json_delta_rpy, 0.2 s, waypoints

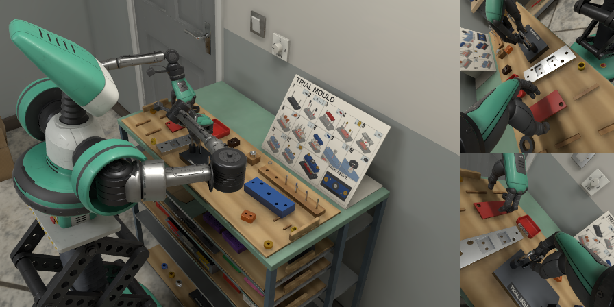R 481 52 94, 9 2 -100, 94 34 9, 2, tips 15 38 124, 24 54 126, 6 56 125, -10 41 61, -21 40 55. L 538 270 73, 0 25 -97, 1 97 25, 64, tips 15 -8 124, 24 -87 126, 7 -86 126, -10 -40 66, -21 -39 59. Base. Camera -306 -1141 1121, 49 63 -61, 79 -61 0

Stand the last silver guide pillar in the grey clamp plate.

{"right": {"position": {"x": 1.0, "y": -0.5, "z": -4.4}, "grip": 0.01, "thumb": {"thumb_x": 1.0, "thumb_y": 3.0, "thumb_z": -1.0}, "index": {"index_x": -1.0, "index_y": -3.0, "index_z": -1.0}, "middle": {"middle_x": -0.1, "middle_y": -1.2, "middle_z": -0.6}, "ring": {"ring_x": -1.0, "ring_y": 0.0, "ring_z": -1.0}, "little": {"little_x": 0.5, "little_y": 0.0, "little_z": 0.3}}, "left": {"position": {"x": -0.1, "y": 0.0, "z": 0.0}, "grip": 0.67, "index": {"index_x": 0.0, "index_y": -0.2, "index_z": 0.0}, "middle": {"middle_x": 0.0, "middle_y": -0.2, "middle_z": 0.0}, "ring": {"ring_x": -0.1, "ring_y": 0.0, "ring_z": -0.1}, "little": {"little_x": 0.3, "little_y": 0.1, "little_z": 0.1}}}
